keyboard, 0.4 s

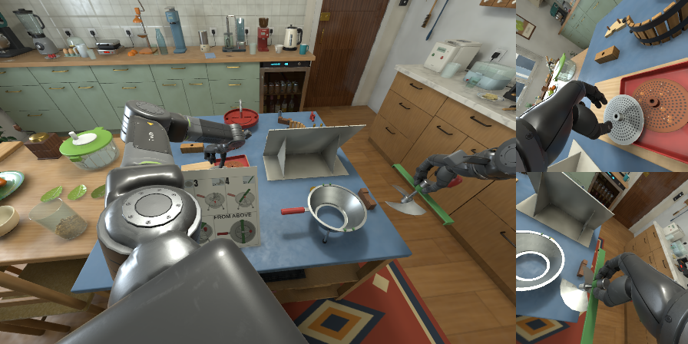R 473 400 352, 0 100 0, 9 0 100, 14, tips 16 33 124, 23 62 125, 6 62 125, -10 43 56, -22 42 51. L -187 583 643, -17 98 -12, 76 5 -65, 35, tips 15 -22 124, 24 -72 126, 6 -72 125, -10 -40 66, -21 -39 60. Base. Head 52 45. Camera 1466, 0 70 71, 100 -1 0

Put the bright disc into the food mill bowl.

R> x14 L> f28 w1 x1 thumb 0 -1 0
